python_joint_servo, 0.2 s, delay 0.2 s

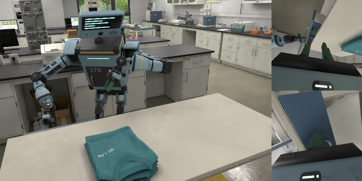R joints 72 51 -84 92 -14 -27 -1, 603 -261 721, 82 24 -52, -50 -14 -86, 0. L joints 104 58 -72 138 75 -70 31, 421 135 992, 36 -44 -82, 77 64 -1, 36. Torso joints 409. Base. Camera 1724 554 1516, -91 -16 -37, -16 99 -3
right.servo_j([1.257, 0.886, -1.470, 1.607, -0.252, -0.476, -0.011])
right.gripper.move(0.000)
left.servo_j([1.823, 1.004, -1.254, 2.407, 1.307, -1.220, 0.544])
left.gripper.move(0.036)
torso.move(0.409)
base.move(0.000, 0.000, 0.000)

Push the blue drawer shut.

right.servo_j([1.216, 0.777, -1.382, 1.472, -0.373, -0.441, 0.035])
right.gripper.move(0.002)
left.servo_j([1.822, 1.004, -1.255, 2.406, 1.306, -1.220, 0.543])
